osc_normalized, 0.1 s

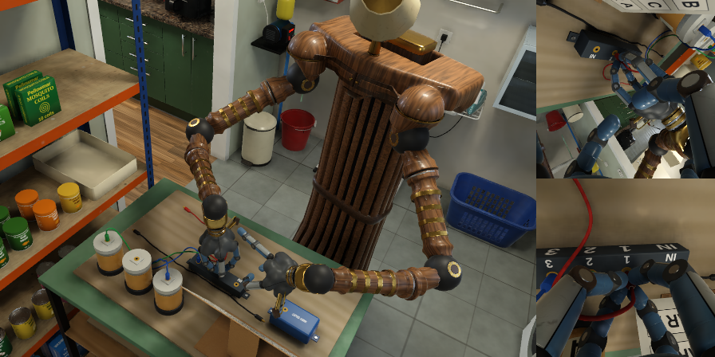R 669 -4 86, -3 13 -99, 52 85 9, 6, tips 0 -9 176, 18 0 174, 0 16 174, -9 1 178. L 667 156 226, 3 -77 -64, 100 2 3, 29, tips 0 24 163, 146 0 158, 0 -24 163, -144 0 159. Base. Camera 1339 731 1364, -58 -50 -65, -71 69 11

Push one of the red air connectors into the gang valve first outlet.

[0.000, 0.000, -0.013, 0.000, 0.000, 0.000, 1.00, 0.000, 0.000, 0.000, 0.000, 0.000, 0.000, 0.000, 0.000, 0.000, 0.007, 0.001, -0.007, 0.000, 0.000, 0.000, 0.000, 0.000, 0.000, 0.71, 0.000, 0.000, 0.000, 0.000, 0.000, 0.000, 0.000, 0.000, 0.000, 0.000, 0.000, 0.000, 0.000, 0.000, 0.000]
